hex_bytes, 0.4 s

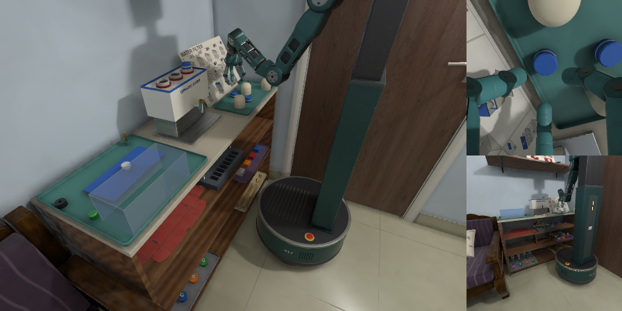R -7 484 1307, 0 100 0, 21 0 -98, 44, tips 0 -30 152, 26 15 152, -26 15 152. Base. Camera 1362, -1 61 79, 100 2 0

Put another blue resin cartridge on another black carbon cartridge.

8147FB85C7FA80C801B40800800800800800800800800800800800800
